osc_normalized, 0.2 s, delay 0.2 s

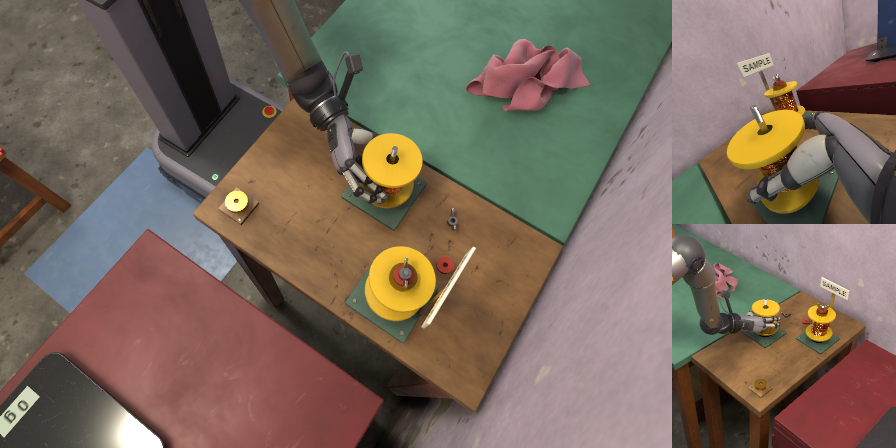R 623 -156 78, 90 25 -36, 26 -97 0, 81, tips 12 -11 103, 20 89 104, 5 89 105, -9 34 55. Base. Camera 727 -484 703, -19 31 -93, 84 54 1

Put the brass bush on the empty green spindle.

[-0.197, -0.067, 0.070, 0.000, 0.000, 0.000, -1.00, 0.000, 0.000, 0.000, 0.000, 0.000, 0.000, 0.000, 0.000, 0.000, 0.000, 0.000, 0.000, 0.000, 0.000, 0.000]
